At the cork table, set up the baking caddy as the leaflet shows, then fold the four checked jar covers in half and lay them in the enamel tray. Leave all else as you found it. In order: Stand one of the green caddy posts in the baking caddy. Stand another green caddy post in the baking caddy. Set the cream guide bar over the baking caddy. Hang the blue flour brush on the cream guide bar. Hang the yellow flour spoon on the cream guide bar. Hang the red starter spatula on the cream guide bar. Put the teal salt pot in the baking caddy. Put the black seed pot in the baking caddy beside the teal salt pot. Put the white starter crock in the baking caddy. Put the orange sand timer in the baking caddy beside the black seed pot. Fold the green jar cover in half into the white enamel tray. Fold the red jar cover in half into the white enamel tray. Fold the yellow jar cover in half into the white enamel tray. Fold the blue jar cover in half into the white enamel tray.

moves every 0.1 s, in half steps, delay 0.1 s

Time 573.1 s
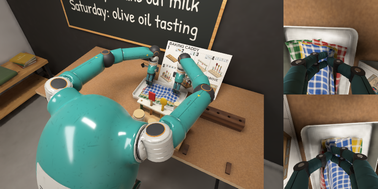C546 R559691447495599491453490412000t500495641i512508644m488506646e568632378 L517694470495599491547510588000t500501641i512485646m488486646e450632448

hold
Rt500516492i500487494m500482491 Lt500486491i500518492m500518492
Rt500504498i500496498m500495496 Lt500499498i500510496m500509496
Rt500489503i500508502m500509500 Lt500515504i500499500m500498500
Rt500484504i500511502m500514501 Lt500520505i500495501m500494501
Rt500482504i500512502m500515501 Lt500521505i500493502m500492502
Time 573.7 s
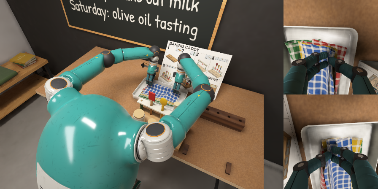C546 R559691447495599491453490412002t500491642i512511645m488509645e568632378 L517695470495599491547510588004t500508642i512486645m488487645e451632448

Rt500491502i500507501m500509501 Lt500510502
hold
Lm500499500
Rt500501500 Lt500499500
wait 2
Rt500499500i500501500m500501500 Lt500501500i500499500m500499500
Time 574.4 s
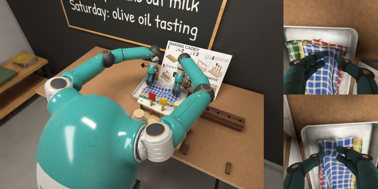C546 R559691447495599491453490412024t500479645i512520646m488520646e568632378 L517695470495599491547510588024t500521646i512480647m488480647e451632448

R501500502502500499500 L501498502502500499500
R504496505503500498500 L504496505503500498500
R505494506506500498500 L503492508505500496500
R505492509508500497500 L506492508506500495500
R505494509508500497500 L506490508508500497500
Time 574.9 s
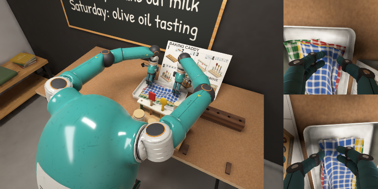C546 R560690448497600494453493412026t500478645i512521646m488521646e569631377 L518693471497600494547507588026t500522646i512479647m488479647e449631448

R506492511506500495500 L505490509508500497500
R507492509506500495500t500496500i500504500m500504500 L505488509506500495500t500504500i500496500m500496500
R503488508506500498500 L502486506506500495500
R501484504506500498500e505484496 L502480503505500496500
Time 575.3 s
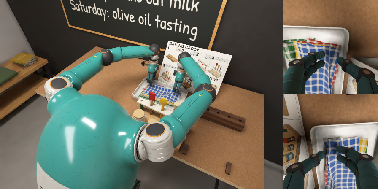C546 R561689450500600499453499412028t500477645i512522646m488522646e570631376 L519691473499600499547501588028t500523646i512478647m488478647e448630449

R501480502505500496500 L501478502506500498500
R503478500505500496500t500496500i500504500m500504500 L500476500506500498500t500503500i500496500m500497500
R502478499t500492500i500508500m500508500 L497476500t500508500i500492500m500492500
R500474497504500499500 L496472498502500499500
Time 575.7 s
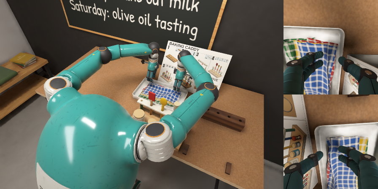C546 R562685450502600503453503412035t500473645i512525646m488525647e571628375 L519687474502600503547496588035t500527646i512475647m488475647e446627450

R499472493 L494470495
R500472490 L489470493
R499470488i500501500 L488470491
R499472486 L488472491500500500500
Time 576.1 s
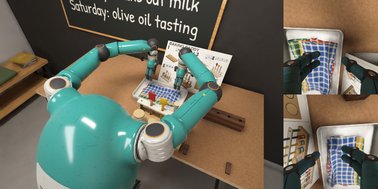C546 R562679449502600505453505412049t500466645i512532646m488532647e573625373 L518680473502600504547495588049t500534646i512468647m488468647e444624451

R501474484 L488472494
R500476487 L491474495
R501484492 L492484496
R500492497 L496492498
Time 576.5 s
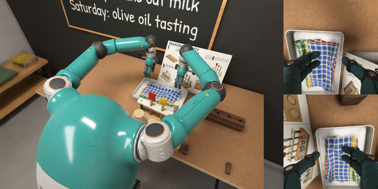C546 R561673446502600505453505412049t500466645i512533646m488533647e575622370 L515674471502600505547495588049t500534646i512468647m488467647e440621452

R500498500
hold
hold
R500498497t500496500i500504500m500504500 L497498500t500504500i500496500m500496500
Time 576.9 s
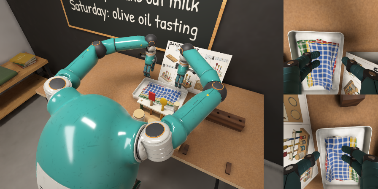C546 R562672446502600505453505412049t500466645i512533646m488533647e575622370 L515673471502600504547495588049t500534646i512468647m488467647e440620452

R501496494t500487500i500513500m500513500 L494496499t500512500i500488500m500488500
R506490488t500480500i500521500m500521500 L487490500t500520500i500480500m500480500
R509484483t500474500i500526500m500526500 L482484499t500525500i500475500m500475500
R513480477t500472500i500523501m500527500 L477478500t500528499i500473499m500473499
